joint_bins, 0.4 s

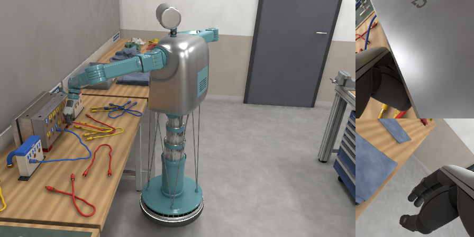R joints 86 109 -89 141 51 -93 103, 271 -505 239, 0 0 -100, 34 -94 0, 28, tips 15 26 124, 21 68 126, 4 68 125. L joints 82 54 -106 82 67 -85 149, 465 447 79, 13 -12 -98, 36 -92 16, 3, tips 11 -33 125, 22 -51 126, 4 -50 126. Torso joints 404. Base. Camera -700 1639 919, 34 -82 -45, -91 -40 4

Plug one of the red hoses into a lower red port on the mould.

128 128 128 128 128 128 128 73 128 128 128 128 128 128 128 128 128 129 130 128 129 127 129 114 0 128 128 128 128 128 128 128 128 128 128 128 128 128
